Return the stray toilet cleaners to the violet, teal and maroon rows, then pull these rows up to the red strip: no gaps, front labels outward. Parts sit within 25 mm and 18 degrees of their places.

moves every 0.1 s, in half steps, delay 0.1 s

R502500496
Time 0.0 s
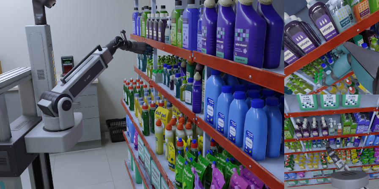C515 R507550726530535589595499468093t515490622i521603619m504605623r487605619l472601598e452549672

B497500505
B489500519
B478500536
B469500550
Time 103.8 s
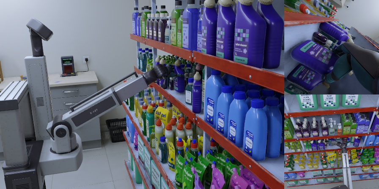C515 R565591702590520539460501592083t515501623i522599621m505599623r488601620l472603597e510588653

R595496503502506499500
R587496513502506499500
R573498517500506500500t498534495i499488502
R556496513500506500500
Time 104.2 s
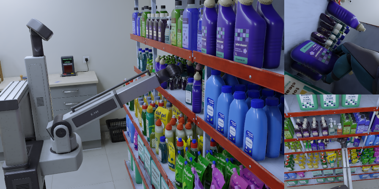C515 R585591705591520535464501593083t515501623i522599621m505599623r488601620l472603597e527587657

R541498509500506500500
R521506503
R506512501
R499508498
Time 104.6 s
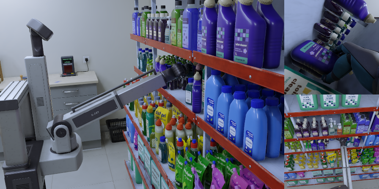C515 R591593706592521533467501594083t515501623i522599621m505599623r488601620l472603597e532588659

R499502498t499526498i499491502m500488500r500497501
Rt499509500i500497501m500496500r500499500
Rt500499500i500501500m500501500r500501500
Rl500501499
Ri500501500m500501500l500502499
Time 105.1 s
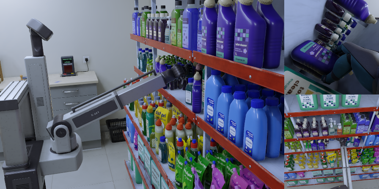C515 R591593707592520533467501594087t515498623i522600620m505601623r488602620l472603597e532589659

Rt500501500m500501500r500501500l500502499
Rt500498500i500503499m500503500r500503499l500503498
Rt500493499i500505497m500507499r500507497l500506495
Rt500490499i500508496m500508498r500509496l500508494
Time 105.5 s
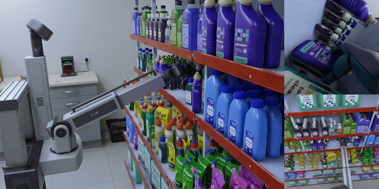C515 R591593706592520533467501594091t515497623i522603619m505604622r488605619l472607594e532589659

Ri500504498m500505499
Rt500496500m499500500r499503499l500502498
Ri499498501r499500500l500499501
Ri499498501m500497501r500498501l500498502
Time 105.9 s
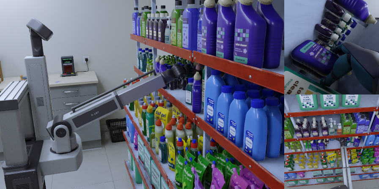C515 R591593707592520533467501594093t515490622i522607617m504608622r487611616l472612590e532589659

Ri500497501m500497501r500497501l500498502
Rt501499499i500497501r500497502l500498502
R496500498r500497502l500497502
R475496497500498500500r500497502l500497502
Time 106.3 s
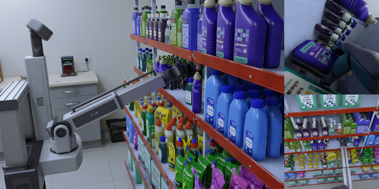C515 R590593706592520533466501594093t515490622i521603619m504605623r488608618l472609593e532589659

R448492498500494500500l500497502
R428490499500492500500l500498502
R415490501500492500500t499500500l500498502
R408492505500488500500l500498502
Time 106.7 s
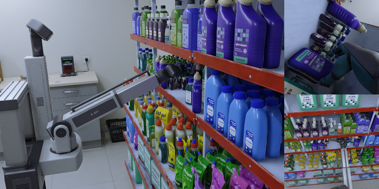C515 R572591707590520538461501592093t515490621i521603619m504605623r488606619l472606595e519588657

R407494508501484502500r500499500
R407496510501482502500t500503501m500499501l500496503
R408496517501482502500t500508502i500498501m500497501
R414498525501482502500t500499500i500501499m500499500
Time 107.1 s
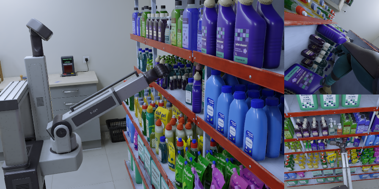C515 R553590709585520548451500587093t515492622i521603619m504604623r488605619l472602598e504588656

R422500534500484500500t500504501i500498501m500499500
R435504547500488500500t500496499i500501500m500502500
R452506558500492500500
R470508557t500497499m500501500
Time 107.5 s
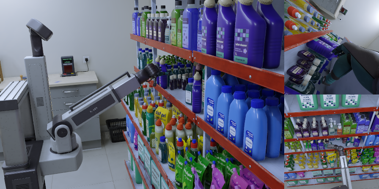C515 R538591720581520555443501583093t515492622i521603619m504604623r488605619l472601598e493589662

R482508550
R494504528
hold
hold
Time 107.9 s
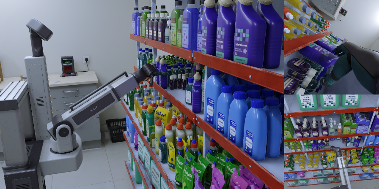C515 R536592727581520556443501582093t515491622i521603619m504604623r488605619l472601598e491590668

hold
R497502514500506500500
R494504528501512502500
R497504533501516502500
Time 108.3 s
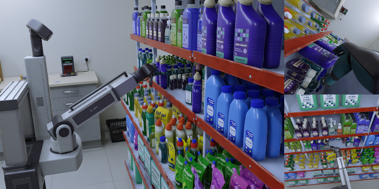C515 R535592730583520552447500585093t515491622i521603619m504604623r488605619l472601598e489590672

R502504529500518500500
R507504526500516500500
R511504521500516500500
R514504515500514500500
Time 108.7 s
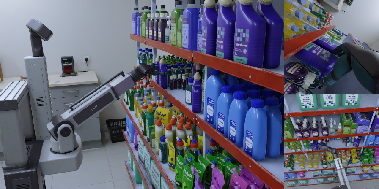C515 R536593736589520541458500591093t515491622i521603619m504604623r488605619l472601598e485591680

R514502510500512500500
R509500503
hold
hold
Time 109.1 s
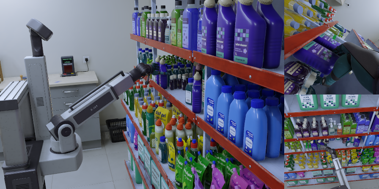C515 R538593737591520536463500593093t515491622i521603619m504605623r488605619l472601598e484591682

Rt500504500i500497501m500497500r500496500l500498501
Rt500506500i500496501m500495500r500494500l500497502
Rm500499500r500499500
Rt500505500i500502499m500502500l500499500
Rt500505500i500504499l500499501
Rt500505500m500501500l500497502
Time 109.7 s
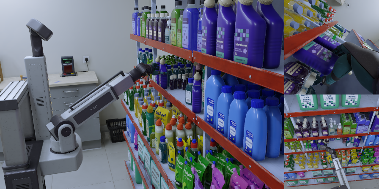C515 R538593737591520536463500593091t515498622i521603619m504604623r488604619l472599600e484591682

Rt500505500
Rt500505500l500496502
Rt500504500l500496502
Rt500504500l500496502
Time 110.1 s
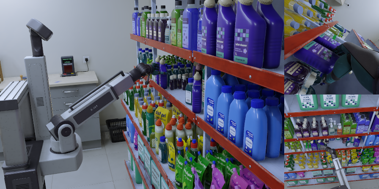C515 R538593737591520536463500593087t515503622i521605618m504605623r488605619l472594602e484591682

Rt500505500i500496501m500497500r500497501l500504498
Rt501519499i500489503m500493501r500495501
Rt501531496i499484504m500489501r500494502
Rt502533495i499483504m500489502r500493502l500501500
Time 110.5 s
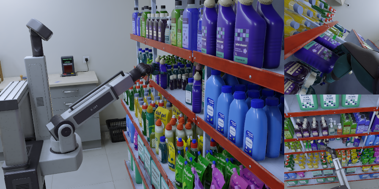C515 R538593737591520536463500593082t515506622i521603619m504604623r487605619l472598600e484591682

R503496498m500489502l500498501
R503490498t502532495i500482504m501488502
R502488499
R501492497t499532494m500488501
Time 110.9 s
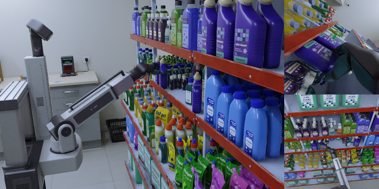C515 R538592738591521536463500593082t519506622i522602620m504604623r488603619l472596601e484590683

Rt496533494
hold
hold
R502478499
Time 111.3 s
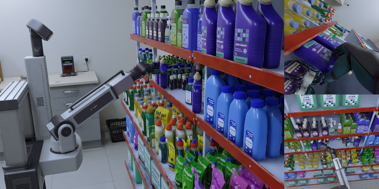C515 R538592737591521536463500593082t518506623i522602620m504603623r488603619l472596601e484590682

R501460497t495533494i499484503r501495501
R501460490
R501468480500500500500
R502482456498498501500
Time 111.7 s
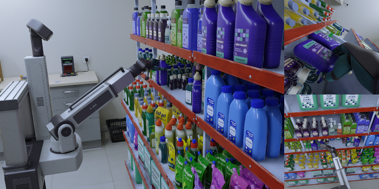C515 R538584734591521536463501593082t517506623i522602619m504604623r488604619l472596601e485583681

R505494430497494499500
R513498413499490498500
R523498407502490499500
R532498413500490500500
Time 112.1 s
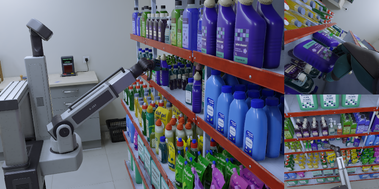C515 R540584718589521541457502590082t516506623i522602619m504604623r488604619l472596601e489583665

R540500426500492500500
R547504443500496500500
R548512457500498500500
R552524466500498500500
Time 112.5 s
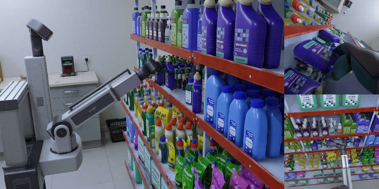C515 R550586706587521546453502588082t516506623i522602619m504604623r488604619l472596601e499583653

R556532473500498500500t496533494m501488501r500493502
R565524479
R572512487
R574504493
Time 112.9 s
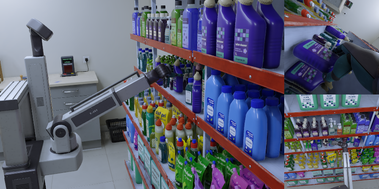C515 R564591701586521547452502588082t516506623i522602620m505604623r488604619l472596601e513587650

R568500499502500499500
R554498503
R541498504
R521506503
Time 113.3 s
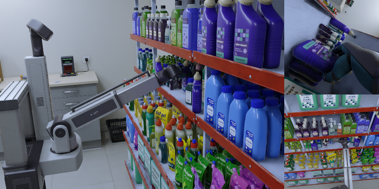C515 R577592702586521547452502588082t515506623i522602620m505604623r488604619l472596601e525587650

R506512501
R497508499
R499504498t498525496i500488503m500491501r501495501
Rt500509499i500496501m500497500r501498501
